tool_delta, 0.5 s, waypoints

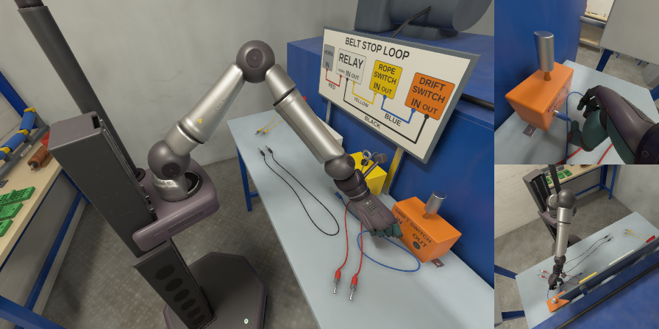R 335 591 392, 40 91 13, 31 0 -95, 12, tips 17 28 106, 17 67 108, 6 44 73, -10 41 64, -22 40 57. Base. Camera 652, -7 62 78, 99 11 0

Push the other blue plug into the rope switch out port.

R460451474529498434499t500500500i500500500m500500501r500499502l501500502
